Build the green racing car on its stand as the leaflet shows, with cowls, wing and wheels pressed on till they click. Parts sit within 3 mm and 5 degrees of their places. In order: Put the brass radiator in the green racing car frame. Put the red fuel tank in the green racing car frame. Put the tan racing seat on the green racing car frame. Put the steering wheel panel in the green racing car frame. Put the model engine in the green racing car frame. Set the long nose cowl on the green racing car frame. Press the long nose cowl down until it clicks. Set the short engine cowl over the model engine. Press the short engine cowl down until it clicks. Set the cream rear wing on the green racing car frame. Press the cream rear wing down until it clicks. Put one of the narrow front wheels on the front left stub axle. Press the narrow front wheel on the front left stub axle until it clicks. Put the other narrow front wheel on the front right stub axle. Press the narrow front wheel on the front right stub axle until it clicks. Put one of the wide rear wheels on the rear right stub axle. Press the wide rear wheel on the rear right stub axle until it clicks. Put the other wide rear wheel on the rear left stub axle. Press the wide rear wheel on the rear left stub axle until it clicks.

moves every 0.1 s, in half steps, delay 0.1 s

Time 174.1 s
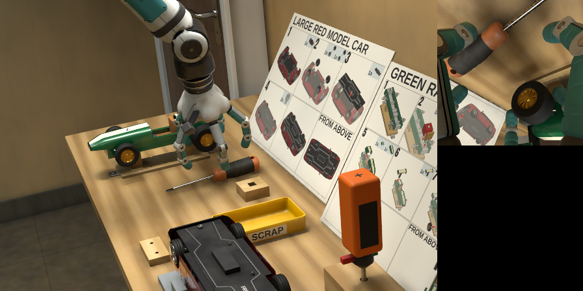C522 R483643595507597523467480592117t500434647i562480647m538554647r462555647l437480647e415508551

R502498488
R508498469
R509498459499502504500
R502496463494506513500
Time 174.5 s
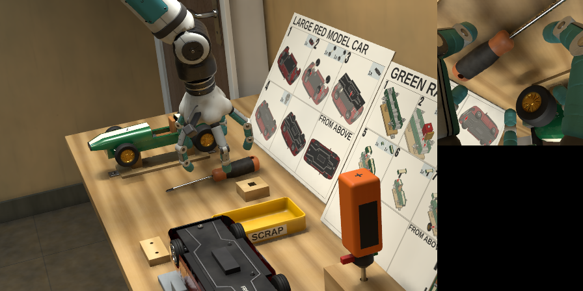C522 R484643591506597523467480592116t500434647i562480647m539554647r461554647l437480647e416507549

R489492475488512524500
R472490489479518538500
R461488496475524546500
R459490497473526552500
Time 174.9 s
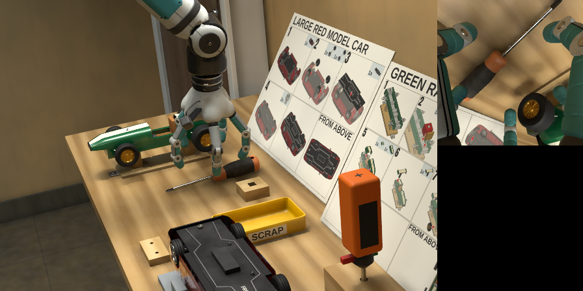C522 R480641586487598512481486597116t500434647i563480647m539554647r461554647l437479647e418509549

R461490498475524551500
R463490497477522545500
R468492500482518536500
R479496508491510522500
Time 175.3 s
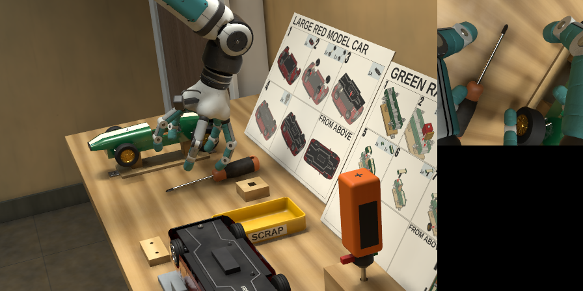C522 R471639586455589500502501600116t500434647i563480647m539554647r461554647l437479647e426518554

R485498514497504510500
R491498516
R493498517
R492500518r501503500
